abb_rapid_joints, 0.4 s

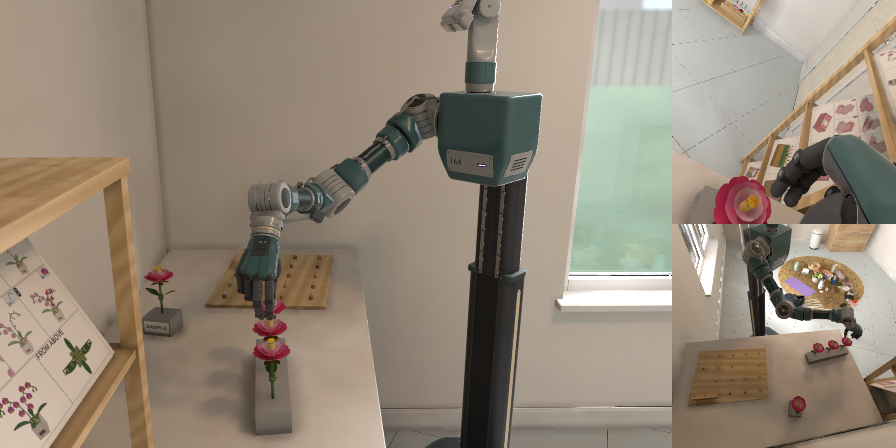R joints 56 13 -39 61 48 -67 -14, 710 -26 235, 0 0 -100, 78 63 0, 29, tips 15 25 124, 24 69 125, 6 69 125, -10 40 66, -21 39 59. Torso joints 848. Base. Camera 1376 856 727, -67 -69 -28, -72 69 0
MoveAbsJ [55.7,12.9,-38.7,61.2,47.6,-67.0,-13.8], vmax, fine, tool0;
g_MoveTo 28.7;
Set_thumb [14.9,25.2,124.0];
Set_index [23.6,68.8,125.2];
Set_middle [6.2,68.9,125.2];
Set_ring [-9.8,39.9,66.1];
Set_little [-21.0,39.4,59.3];
Set_torso [848.0];
Set_base [0.0,0.0,0.0];

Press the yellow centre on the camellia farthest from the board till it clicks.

MoveAbsJ [49.4,24.0,-35.2,84.6,50.0,-77.2,-6.4], vmax, fine, tool0;
g_MoveTo 80.3;
Set_thumb [14.9,-2.6,124.4];
Set_index [23.6,96.3,125.3];
Set_middle [6.2,97.2,125.4];
Set_little [-20.8,39.5,59.4];
